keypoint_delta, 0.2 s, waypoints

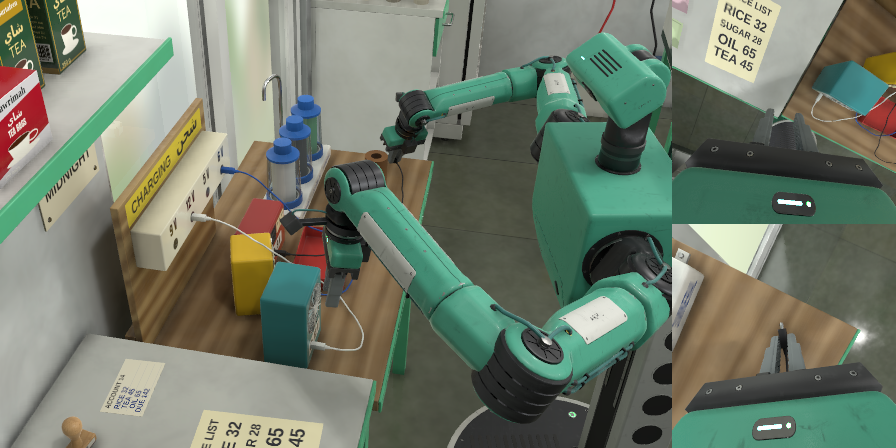R 164 1106 1827, -19 91 38, 91 2 41, 11. L -3 854 985, -17 99 -2, -11 0 99, 30. Base. Camera 1148, 0 59 81, 100 -1 0

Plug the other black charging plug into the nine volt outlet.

R509459481504502494483503487 L500500500501500500501500500 B500500500
